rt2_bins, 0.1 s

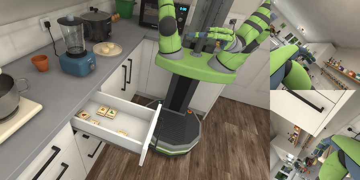R 429 -487 647, 96 29 3, 29 -96 1, 100, tips 15 -17 143, 23 98 144, 6 99 144. L 505 -66 571, 38 -92 3, -84 -36 -40, 118, tips 15 27 141, 23 -110 144, 6 -110 144. Camera 1079 -102 747, -72 -22 -65, -36 93 8

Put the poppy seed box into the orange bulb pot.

0 135 131 120 127 137 124 52 128 129 128 128 126 128 128 126 128 130 127 118 140 121 126 0 128 128 128 128 128 128 128 128 128
